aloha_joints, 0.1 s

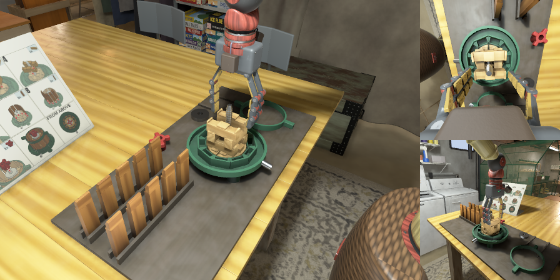R joints -3 1 28 97 0 53 -94, 543 31 147, 0 0 -100, 99 13 0, 93. Torso joints 276. Camera 196 548 558, 49 -60 -63, -76 -64 2
[-0.061, 0.025, 0.490, 1.695, -0.004, 0.927, -1.638, 0.71, 0.276]

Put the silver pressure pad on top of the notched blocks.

[-0.062, 0.024, 0.486, 1.694, -0.004, 0.933, -1.637, 0.71, 0.276]
